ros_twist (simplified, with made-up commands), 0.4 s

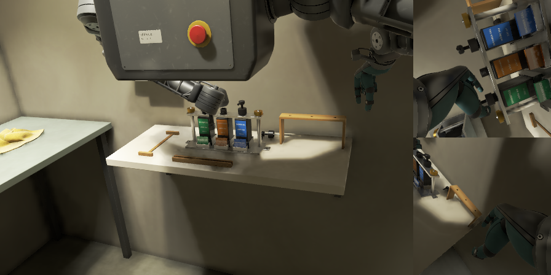R 375 -339 202, -1 0 -100, 93 36 -1, 37, tips 15 11 124, 15 83 125, 7 44 74, -10 40 65. L 428 177 162, 51 80 -33, -84 53 -1, 25, tips 15 -19 124, 15 -75 125, 6 -44 74, -10 -40 66. Base. Camera -698 -346 545, 83 40 -38, 39 -91 -10

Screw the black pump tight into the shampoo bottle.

right_twist: {linear: {x: 0.000, y: 0.000, z: 0.000}, angular: {x: 0.00, y: 0.00, z: 0.00}}
right_gripper: {position: 0.037}
right_thumb: {thumb_x: 0.000, thumb_y: 0.000, thumb_z: 0.000}
right_index: {index_x: 0.000, index_y: 0.000, index_z: 0.000}
right_middle: {middle_x: 0.000, middle_y: 0.000, middle_z: 0.000}
right_ring: {ring_x: 0.000, ring_y: 0.000, ring_z: 0.000}
left_twist: {linear: {x: -0.009, y: -0.011, z: 0.011}, angular: {x: 0.00, y: 0.00, z: 0.00}}
left_gripper: {position: 0.024}
left_thumb: {thumb_x: 0.000, thumb_y: 0.000, thumb_z: 0.000}
left_index: {index_x: 0.000, index_y: 0.000, index_z: 0.000}
left_middle: {middle_x: 0.000, middle_y: 0.000, middle_z: 0.000}
left_ring: {ring_x: 0.000, ring_y: 0.000, ring_z: 0.000}
cmd_vel: {linear: {x: 0.000, y: 0.000}, angular: {z: 0.000}}
